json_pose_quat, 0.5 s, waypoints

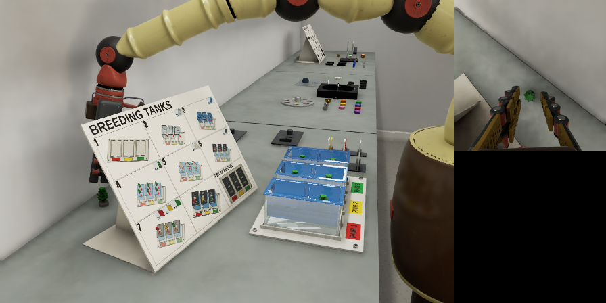R 887 215 91, 17 15 -97, 64 -77 0, 36. Base. Camera 315 1013 479, 28 -90 -34, -95 -30 -1
{"arm": {"position": [0.887, 0.215, 0.091], "rotation": [0.041, -0.935, -0.335, -0.108], "gripper": 0.036}, "base": [0.000, 0.000, 0.000]}

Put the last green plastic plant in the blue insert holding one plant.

{"arm": {"position": [0.884, 0.216, 0.045], "rotation": [0.041, -0.935, -0.335, -0.111]}}
